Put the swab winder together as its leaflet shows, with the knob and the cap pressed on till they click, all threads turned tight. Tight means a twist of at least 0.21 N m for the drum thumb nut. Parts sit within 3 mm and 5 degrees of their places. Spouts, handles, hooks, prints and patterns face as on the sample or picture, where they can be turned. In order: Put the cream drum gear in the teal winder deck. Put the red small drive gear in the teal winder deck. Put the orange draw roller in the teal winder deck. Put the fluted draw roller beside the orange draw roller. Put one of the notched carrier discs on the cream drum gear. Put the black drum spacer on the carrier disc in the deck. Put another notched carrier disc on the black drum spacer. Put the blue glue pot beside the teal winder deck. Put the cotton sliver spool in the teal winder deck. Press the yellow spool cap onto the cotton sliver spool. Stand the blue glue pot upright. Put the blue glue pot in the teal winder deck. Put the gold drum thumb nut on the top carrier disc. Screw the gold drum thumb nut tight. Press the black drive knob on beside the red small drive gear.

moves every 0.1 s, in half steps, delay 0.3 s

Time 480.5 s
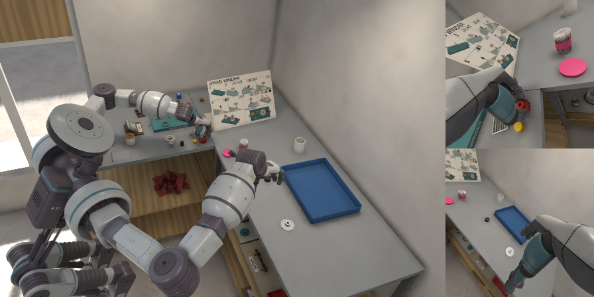C541 R551770499500600501578499563119t521486652i530630654m506630655e475740384 L482843658499600500430499428026t522465653i534419655m509419655e350783666

hold
Lt500496500i500505500m500505500
Lt500497500i500505500m500504500
Lt500497500i500505500m500504500
Lt500501500i500506500m500499500
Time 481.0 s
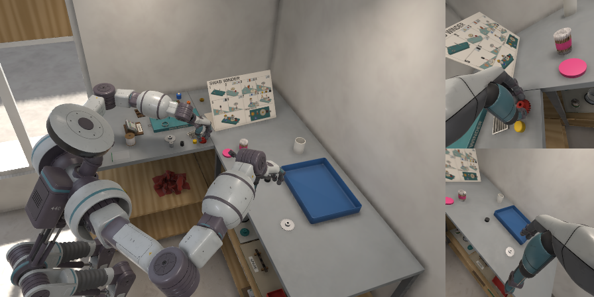C541 R551770499500600501578499563119t521486652i530630654m506630655e475740384 L482843658499600500430499428018t522462653i534423655m509423654e350783666

Lt500498499i499501499m500501499
Lt500493498i499502499m500503499
Lt501490498
L500496500t501493498
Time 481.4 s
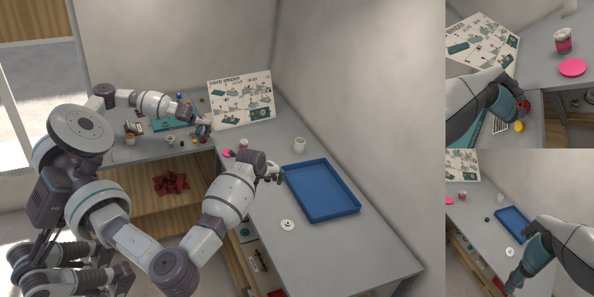C541 R551770499500600501578499563119t521486652i530630654m506630655e475740384 L482843658499600500430499428014t522461653i534428655m509426655e350782666

L500480503500498500500t501493498i499504498
L497462510500494500500m499504498
L490450536500486500500t500492498i499505498m499505498
L479446564500478500500e484474502
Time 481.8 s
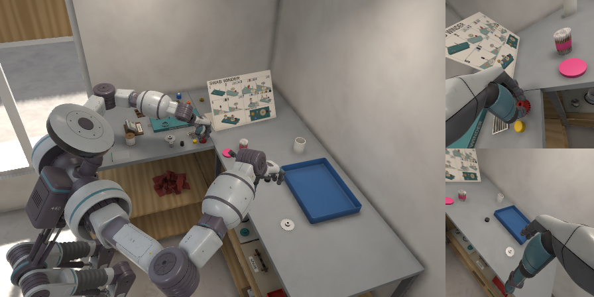C541 R551770499500600501578499563119t521486652i530630654m506630655e475740384 L482843658499600500430499428012t522459653i534427655m509426655e350782666

L471452587500472500500e480474503
L468460600500468500500e480480503
L466468604500468500500e484486502
L467470606503468500500t501491498e486486501
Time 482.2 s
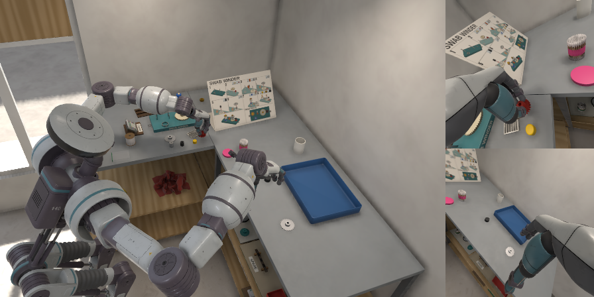C541 R551770499500600501578499563119t521486652i530630654m506630655e475740384 L480834665499600500437499422012t522459653i533427654m509427654e349779666

L466476607503470500500t501490498i499505499m500505498e493488500
L466482607503468500500t501489497e490492500
L465490605503468500500e500496500
L467498598503472500500i499506498e500500500
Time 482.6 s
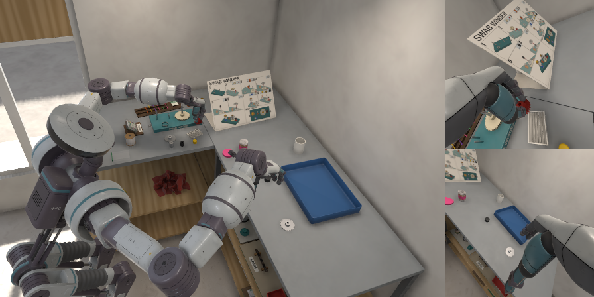C541 R551770499500600501578499563119t521486652i530630654m506630655e475740384 L473826686500600500456500410011t522459653i533428654m509427654e345775666

L475510579503476500500t500490497e504504499
L483520556503482500500
L492516526502490499500
hold
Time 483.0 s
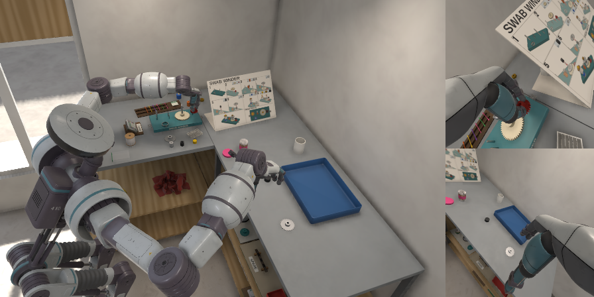C541 R551770499500600501578499563119t521486652i530630654m506630655e475740384 L466824708500600500477500403011t522458653i533427655m509427654e344774666

L500498500
L500498500501500502500
hold
hold
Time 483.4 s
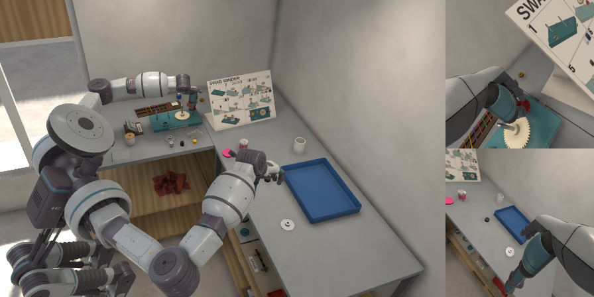C541 R551770499500600500578499563119t521486652i530630654m506630655e475740384 L463827715500600501485501401011t521459653i533428655m509427654e345776666

L500502500
L502504499
L502508499502500499500
L502512499
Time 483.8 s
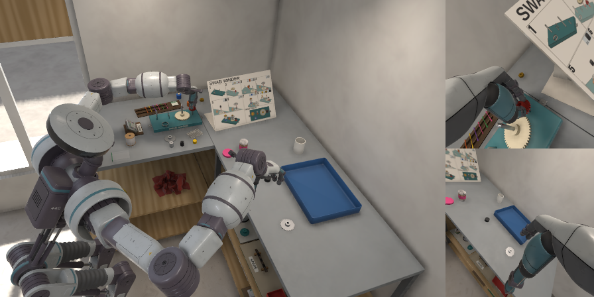C541 R551770499500600501578499563119t521486652i530630654m506630655e475740384 L463826715499600501485501401011t521459653i533428655m509427654e345776666

L500514500
L500512500
L500512500
L502512499
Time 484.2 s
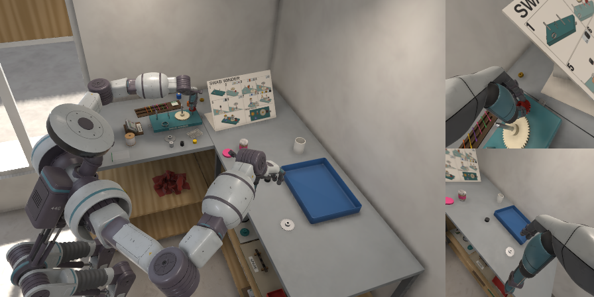C541 R551770499500600501578499563119t521486652i530630654m506630655e475740384 L464828715500600502485502401011t521459653i533428655m509427654e345776666

L502512499
L500510500
L500512500
L500512500
